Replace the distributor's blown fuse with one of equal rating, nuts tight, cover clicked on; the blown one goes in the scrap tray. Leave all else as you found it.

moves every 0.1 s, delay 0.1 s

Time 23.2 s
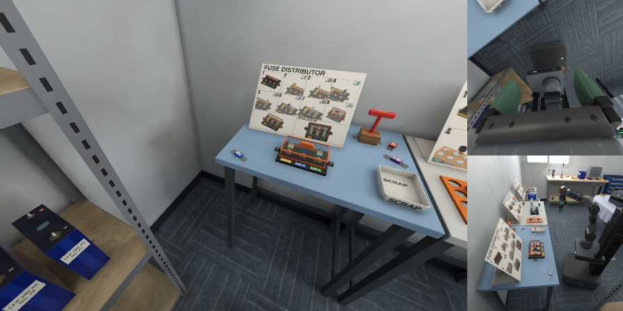C540 R619558285501600500572500431094e563541230 E544540

hold
R500498500
R500495500e500495500
R500490500e500489500
R500485500e500483500
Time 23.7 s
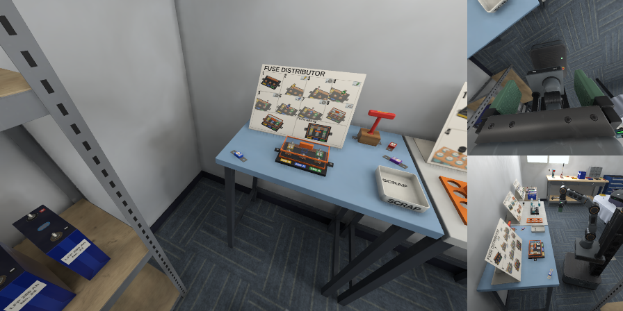C540 R619558285501600500572500431094e563541230 E544540

R500480500e500480500
R500476500e501479501
R500474500e502480502
R500477500e501480501
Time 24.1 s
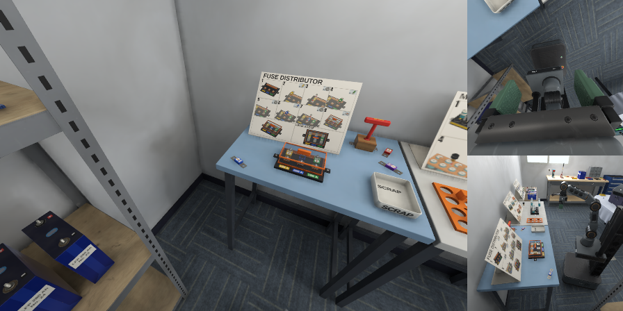C540 R619557285501600500572500431094e563542230 E544540

R500480500e500480500
R500480500e500480500
R500480500e500480500
R500481500e500480500
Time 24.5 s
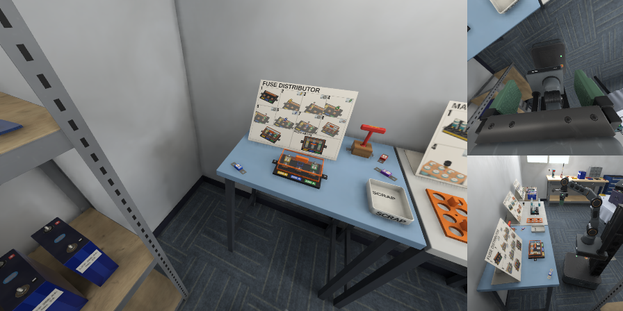C540 R619556285501600500572500431094e563542230 E544540

R500482500e500480500
R500480500e500480500
R500480500e500480500
R500480500e500480500
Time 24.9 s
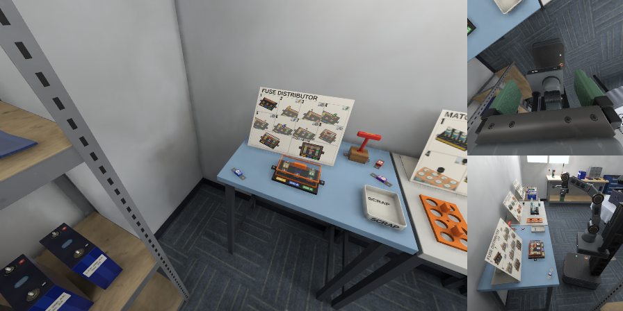C540 R619556285501600500572500431094e563542230 E544540

R500479500e500479500
R500479500e500479500
R500480500e500479500
R500481500e500479500
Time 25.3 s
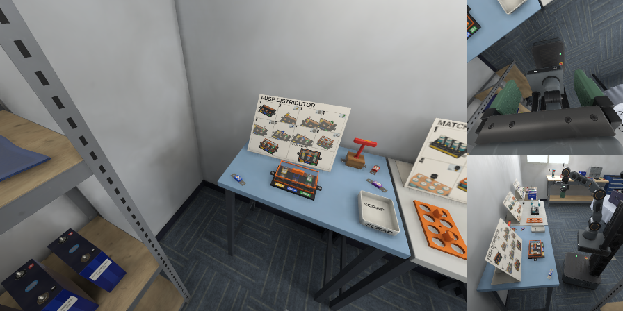C540 R619556285501600500572500431094e563542230 E544540

R500480500e500480500
R500480500e500480500
R501479500e500480500
R501480500e500479500
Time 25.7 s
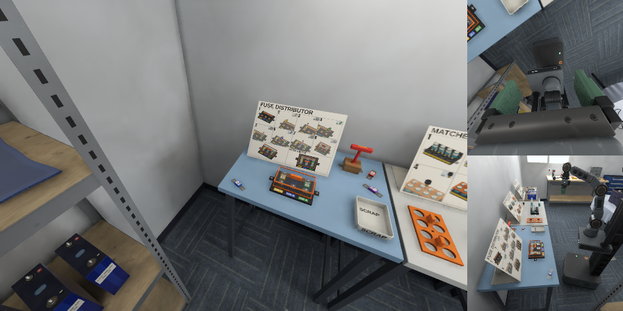C540 R619557285501600500572500431094e563542230 E544540

R500482500e499479499
R500487500e497479498
R500491500e498486498
R500496500
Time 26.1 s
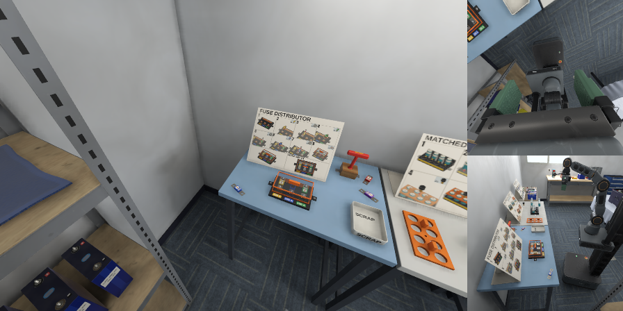C540 R619559285501600500572500431094e563542230 E544540

hold
hold
hold
hold
B506500503
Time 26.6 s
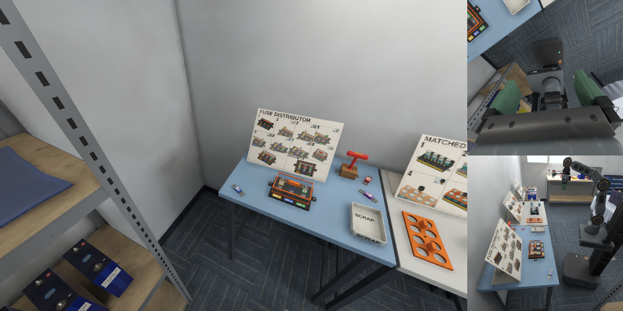C540 R619558285501600500572500431094e563541230 E544540

B517500509
B529500517
B540501523
B550501528
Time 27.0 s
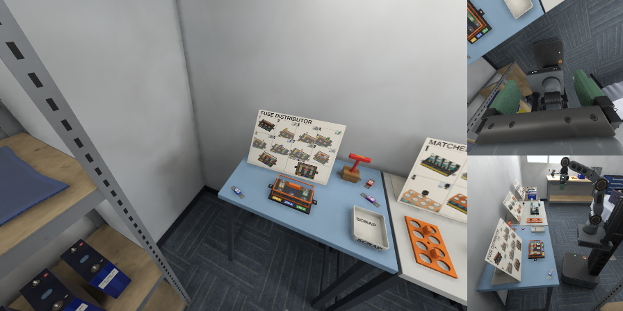C540 R619558285501600500572500431094e564541232 E544540

B557502531
R501500502 B561502533
B563502534
B561502531
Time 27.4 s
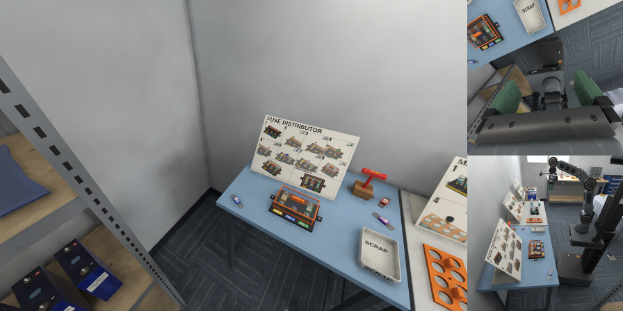C540 R619558285501600500572500431094e563541230 E544540

B558502530
B552501527
B543501522
B533501518
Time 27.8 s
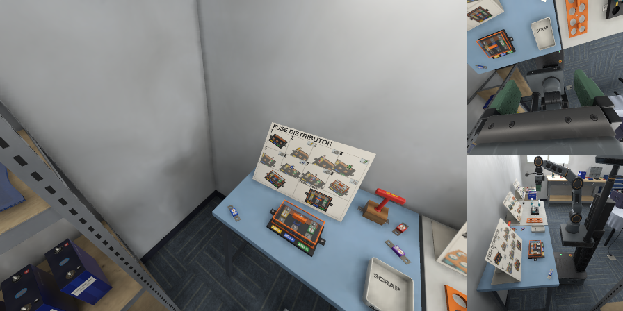C540 R619558285501600500572500431094e564541231 E544540

B521501512
hold
hold
R499499498
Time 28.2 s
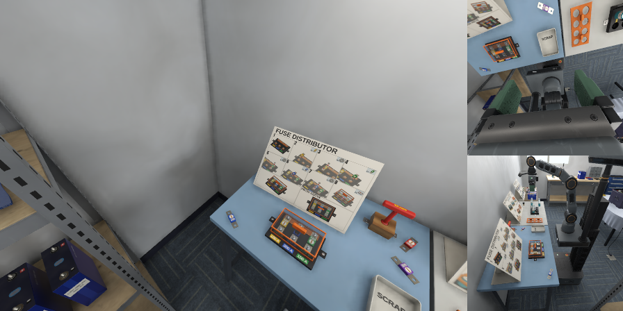C540 R619558285501600500572500431094e563541230 E544540

hold
hold
hold
B500500500 E498501
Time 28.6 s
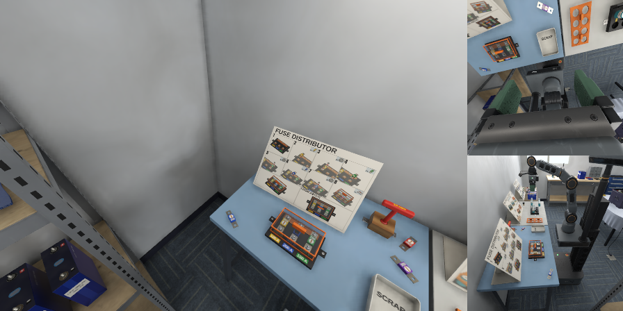C540 R619558285501600500572500431094e563541230 E544540

E482507
E454520
E420534
E391546
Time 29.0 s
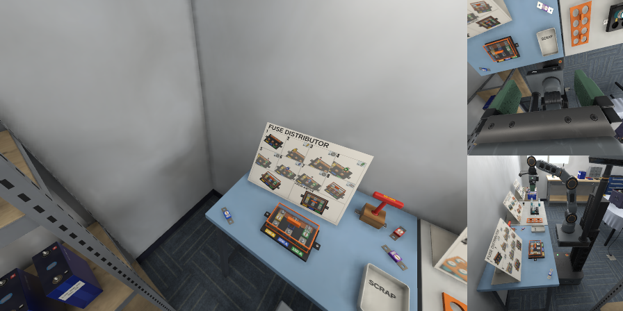C542 R614557293501600500577500436094e562540234 E540541

E375552
E375553
E392546
E423533
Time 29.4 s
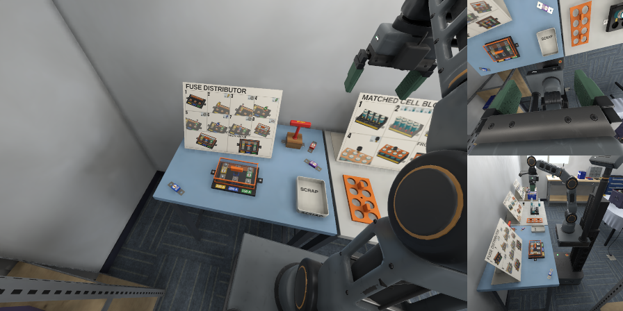C554 R569553342500600501598500481094e552536265 E512553

hold
hold
hold
hold
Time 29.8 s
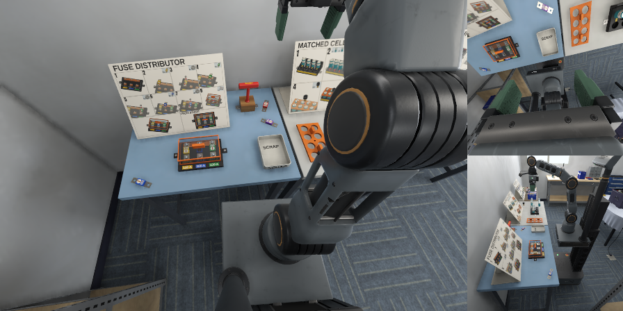C560 R537551357500600501600500507094e541534279 E496560

hold
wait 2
R492507499500498500500
R483516498499495500500
R475525497499488500500
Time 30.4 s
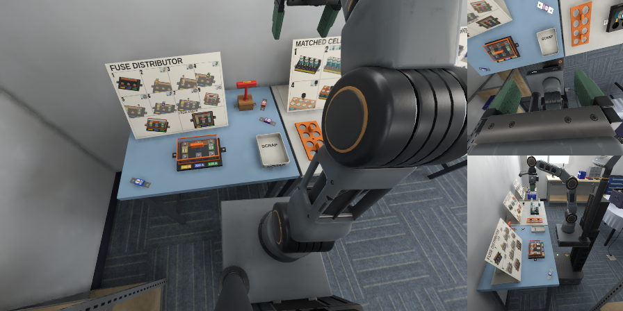C561 R535552357500600501600500509094e540534278 E496560

R469533496500482501500
R466538496500478501500
R466539496500477500500
R466539496500477500500
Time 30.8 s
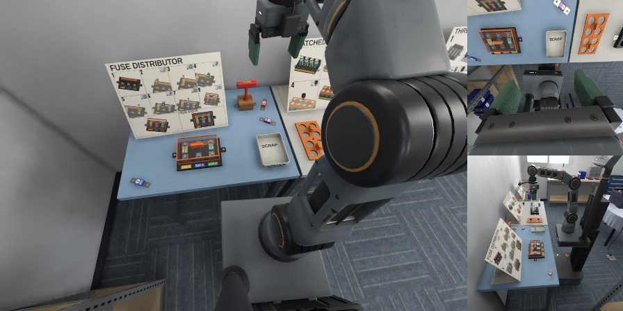C561 R522566356500600500594500533094e539533274 E496560

R466538496500477501500
R466538496500477501500
R467539497500477500500
R466540496500477500500
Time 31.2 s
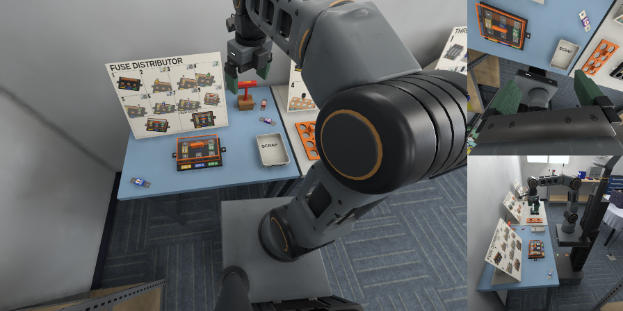C561 R505585353500600500574500567094e536533275 E496560

R466539496500478501500
R467539496500478501500
R467538497500477501500
R466539497500477500500
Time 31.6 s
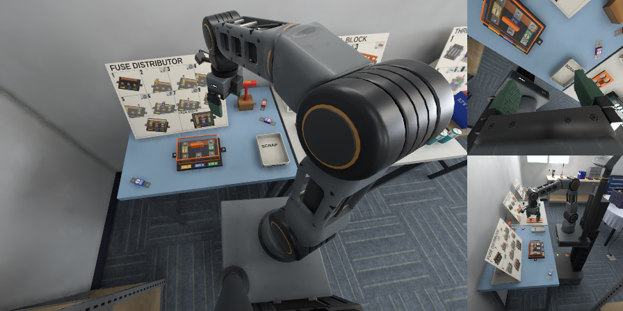C561 R492600352500600500551500586094e533534279 E496560

R467539497500478500500
R467540496500477501500
R467539496500477501500
R467539497500478501500
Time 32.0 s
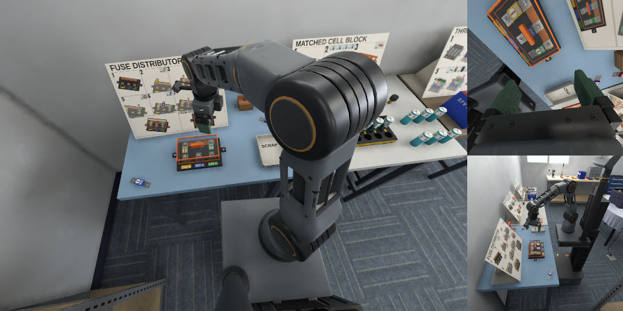C561 R477618350500600500518500598094e525537287 E496560

R469537497500480501500
R477529498500487501500
R486520499501493500500
R493510500
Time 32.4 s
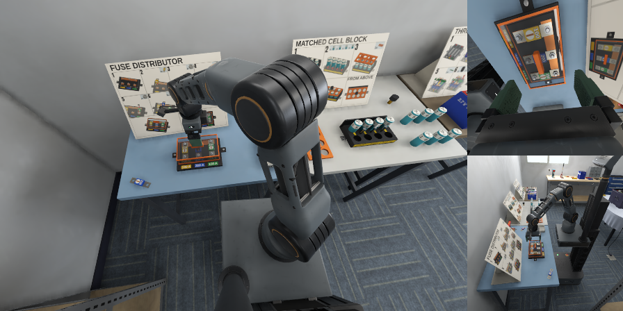C561 R465634348500600499489501599094e515543294 E496560

R497503500
hold
R501500500
hold
hold
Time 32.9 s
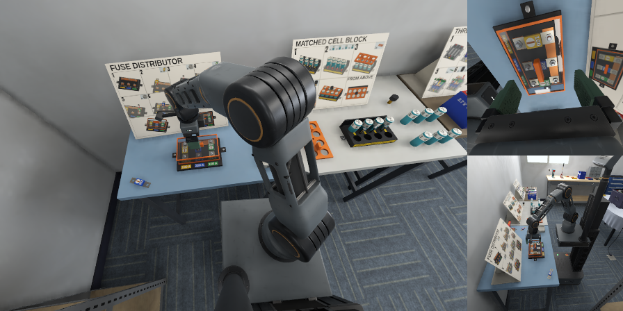C561 R463637348500600500487500599094e513544295 E496560

hold
hold
R501508495499500500460
R501517490499500500460
R501523492500499500460
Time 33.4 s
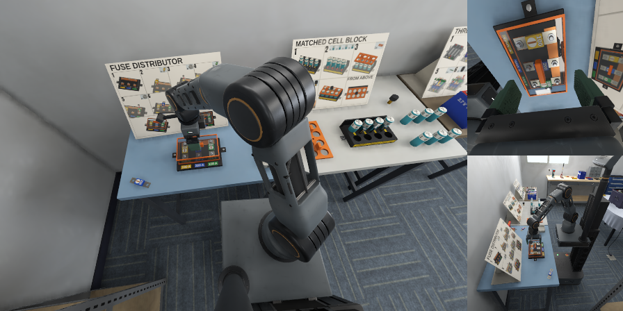C561 R463640346500600500487501599094e512544295 E496560

R500523497
R500519499500500500460
R500512500500500500460
R500506500500500501462
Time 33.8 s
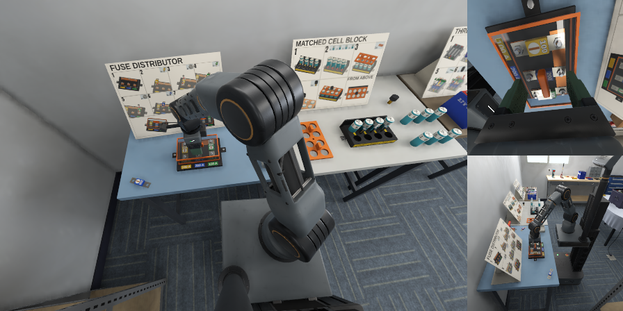C561 R463648345500600500486500599065e510546297 E496560

hold
R501499500500500500500
hold
R500500500
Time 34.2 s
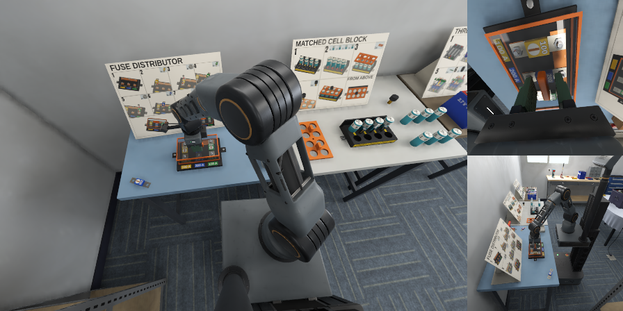C561 R463649345500600500486500599032e510547297 E496560

hold
hold
hold
R500500500500500500468
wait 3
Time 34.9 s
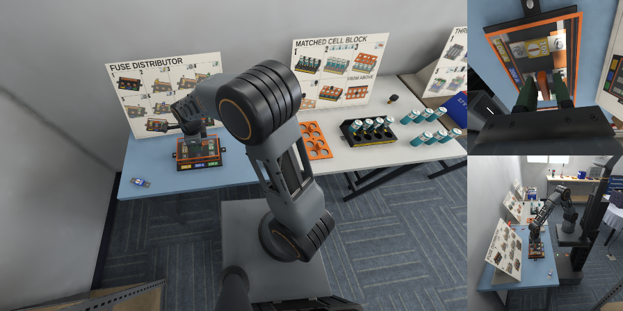C561 R463649345500600500486500599026e510547298 E496560

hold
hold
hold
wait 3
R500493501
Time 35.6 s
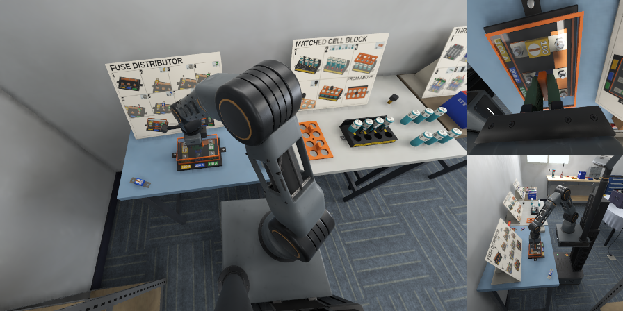C561 R463649345500600500486500599012e510547298 E496560

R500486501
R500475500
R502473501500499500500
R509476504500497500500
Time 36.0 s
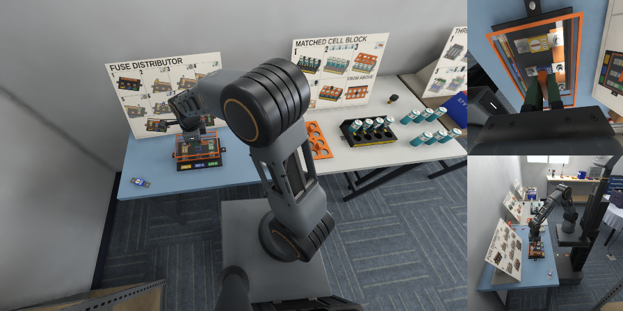C561 R463642345500600500486500599012e512545295 E496560

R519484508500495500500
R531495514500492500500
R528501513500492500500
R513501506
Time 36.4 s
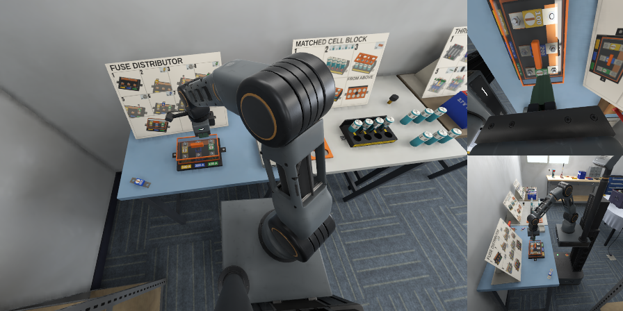C561 R473637350500600500477500597000e518542294 E496560

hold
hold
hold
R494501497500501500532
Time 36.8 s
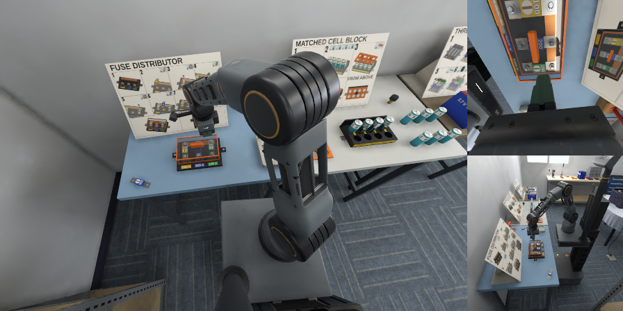C561 R474637350500600500475500597000e519541294 E496560

R487503494500503500500
R484504493500504500500
R484504493500504500500
R485506493500504500500
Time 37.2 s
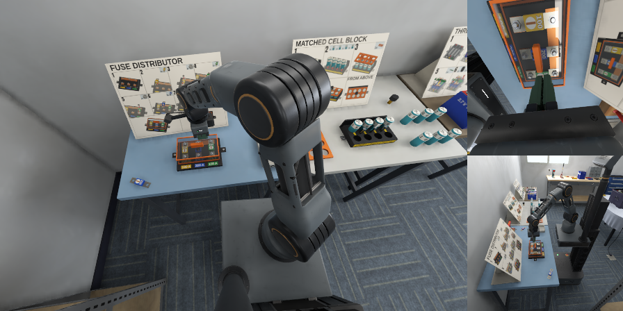C561 R468638348500600500480500598010e516542294 E496560

R486508494500504500500
R489510495500504500500
R493513496500503500500
R497516498
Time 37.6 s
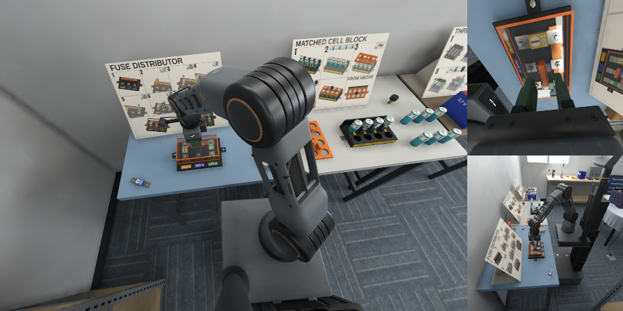C561 R463643345500600500486500599032e512544295 E496560

R499516500
R500513500
R500509500
R500505500
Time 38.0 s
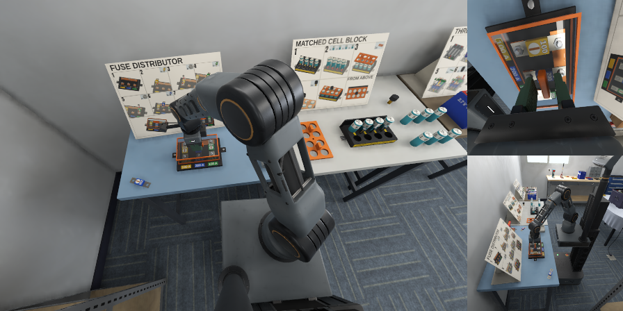C561 R463648345500600500486500599032e510546297 E496560

R500502500
hold
hold
R500500500500500500468
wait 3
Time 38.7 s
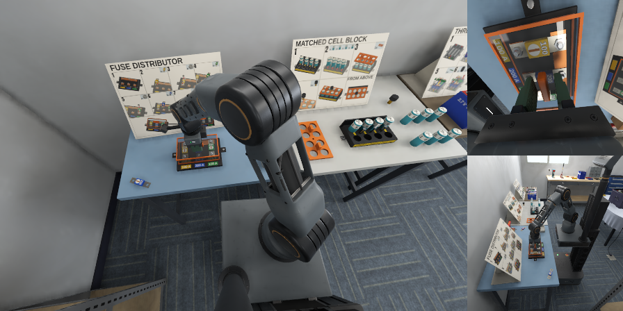C561 R463649345500600500486500599031e510547297 E496560

hold
hold
hold
hold
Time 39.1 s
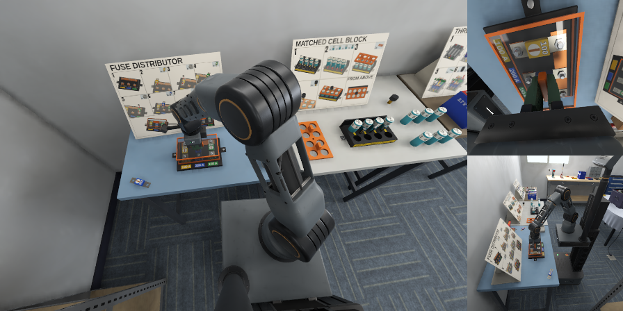C561 R463649345500600500486500599012e510547297 E496560

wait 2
R500498500
R500496500
R500494500
R500494500
R500495500
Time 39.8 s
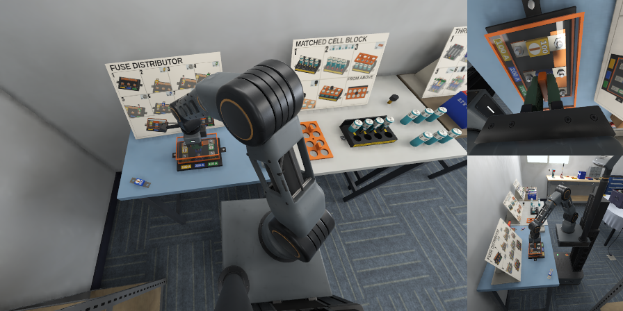C561 R463647345500600500486500599012e510546297 E496560

R500495500
R500495500
R500495500
R500495500
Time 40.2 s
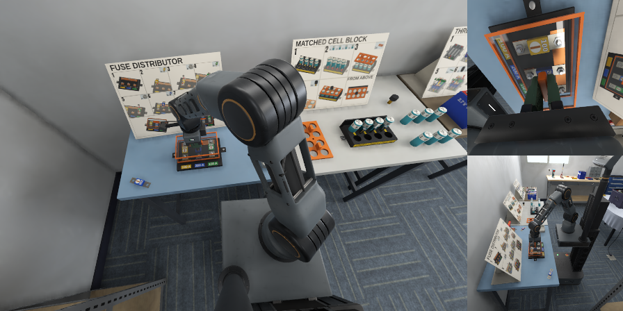C561 R463646345500600500486500599012e511546296 E496560

R500495500
hold
hold
R501499500
hold
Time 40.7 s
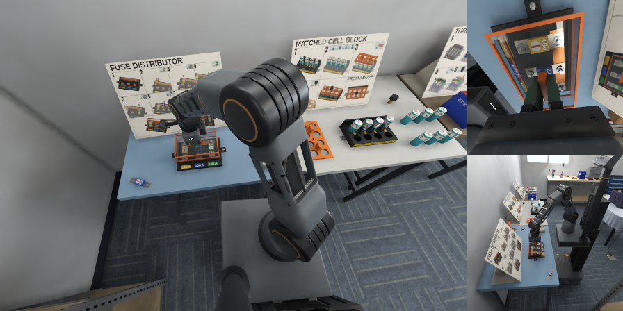C561 R463644345500600500486500599012e511545296 E496560

R500498500
R500492500
R502486500
R510488501500499500500
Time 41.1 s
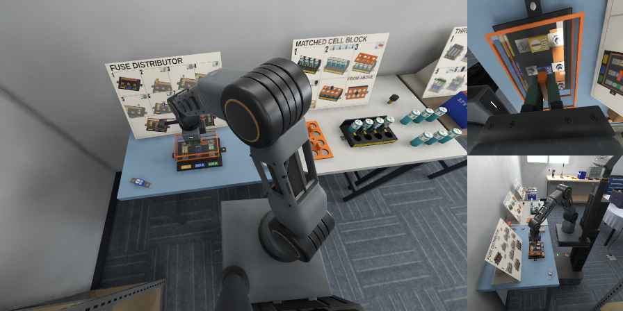C561 R463642345500600500486500599012e512544295 E496560

R520494503500497500500
R532495507500493500500
R541494511500489500500
R544492517500488500500
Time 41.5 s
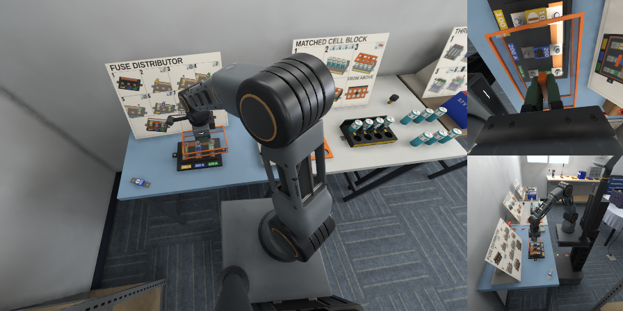C561 R474638347500600500478500598012e517542293 E496560

R544492521500487500500
R542493525500487500500
R540497527500487499500
R537504529500487499500
